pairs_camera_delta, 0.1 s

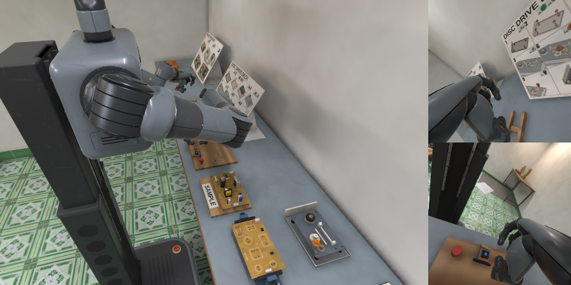R -77 7 1087, -2 80 60, -99 -8 7, 10, tips 17 28 108, 26 65 109, 6 44 74, -13 40 66. L -147 -306 1360, 11 56 82, -53 73 -43, 20, tips 17 -21 108, 26 -71 109, 6 -44 74, -13 -40 66. Base. Camera 714, 0 -80 -60

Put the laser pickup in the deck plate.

R: position x=+0 y=+3 z=+3 rotation rx=-0.2 ry=-1.1 rz=-0.3 grip=-1 thumb thumb_x=+0 thumb_y=+0 thumb_z=+0 index index_x=+0 index_y=-1 index_z=+0 middle middle_x=+0 middle_y=-1 middle_z=+0 ring ring_x=+0 ring_y=+0 ring_z=+0 | L: position x=+0 y=+0 z=-1 grip=+1 thumb thumb_x=+0 thumb_y=+0 thumb_z=+0 middle middle_x=+0 middle_y=+0 middle_z=+0 ring ring_x=+0 ring_y=+0 ring_z=+0 | base forward=+0 left=+0 turn_left=+0.0
